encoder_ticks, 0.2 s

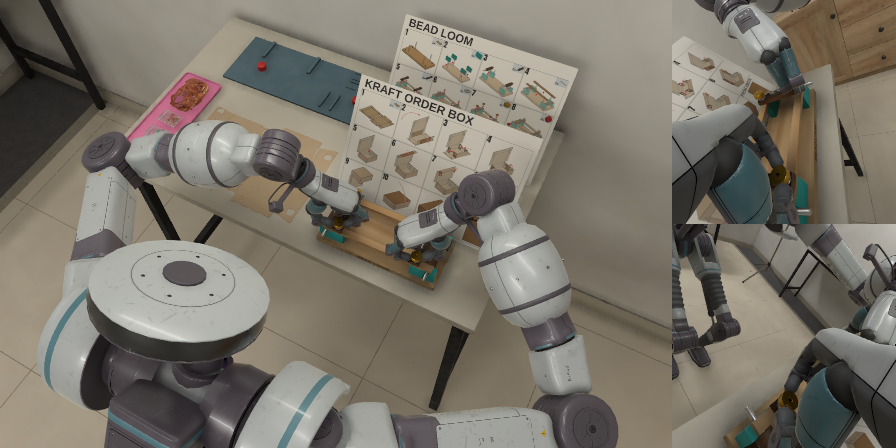R joints 98 56 -47 114 116 -94 -58, 587 -200 883, 1 1 -100, -45 89 1, 9, tips 25 38 133, 26 80 135, 9 53 91. L joints 109 42 -62 128 77 -76 18, 586 -7 882, -1 1 -100, -45 90 2, 9, tips 24 -38 133, 26 -81 135, 8 -54 91. Torso joints 251. Base. Camera -41 -398 2068, 45 28 -85, 47 -88 -5
3167,2681,1515,3350,3364,979,1387,9,25,38,133,26,80,135,9,53,91,3283,2527,1347,3509,2923,1181,2256,9,24,-38,133,26,-81,135,8,-54,91,251,0,0,2048

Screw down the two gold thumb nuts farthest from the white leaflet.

3185,2647,1502,3324,3389,903,1307,0,25,46,130,27,72,132,9,53,87,3215,2492,1424,3546,2815,1082,2391,0,24,-45,130,27,-73,132,8,-54,87,250,0,0,2048
